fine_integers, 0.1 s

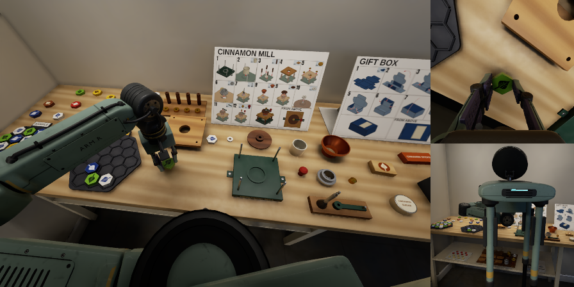R 560 95 56, 0 0 -100, 28 -96 0, 39. Base. Head -10 52. Camera 230 -13 541, 61 -11 -79, -17 -98 0
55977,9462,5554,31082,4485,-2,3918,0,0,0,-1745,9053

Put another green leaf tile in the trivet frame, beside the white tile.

56341,13256,6754,31401,-432,-5,3036,-3,6,0,-1744,9051
